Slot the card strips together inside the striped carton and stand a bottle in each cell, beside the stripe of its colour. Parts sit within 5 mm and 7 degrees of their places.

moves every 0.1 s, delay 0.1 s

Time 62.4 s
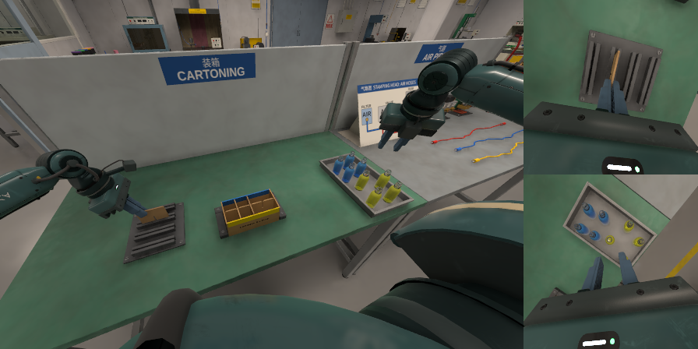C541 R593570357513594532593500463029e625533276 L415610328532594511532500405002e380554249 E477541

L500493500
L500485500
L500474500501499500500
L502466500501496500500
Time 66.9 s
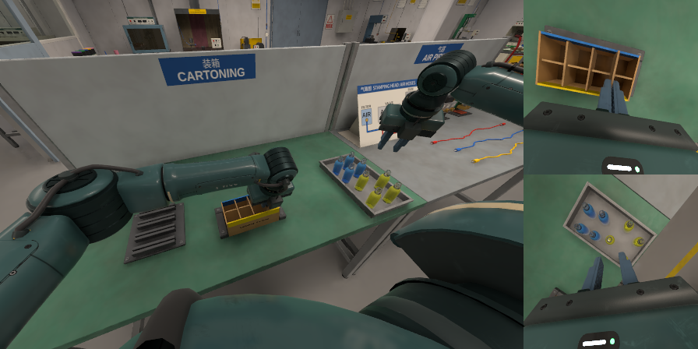C541 R593570357513594533593500463029e626533276 L506609333489594533595500532002e442549287 E477541

L500508500
L500504501
hold
hold
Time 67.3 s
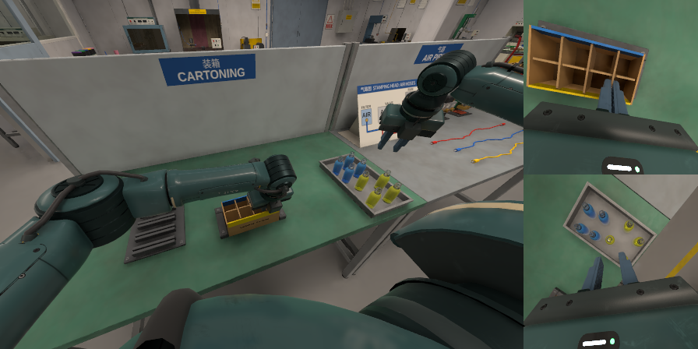C541 R593570357513594533593500463029e626533277 L506611334490594532595500532002e442550287 E477541

L500503500
L500502500500500500516
hold
hold
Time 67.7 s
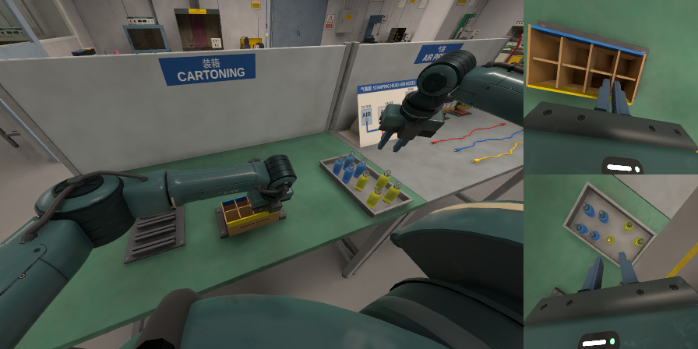C541 R593570357513594532593500463029e625533276 L506612333489594532595500532015e442550287 E477541

hold
hold
hold
R499503504 L500493500
R496506510501499500500 L499484500500500500532
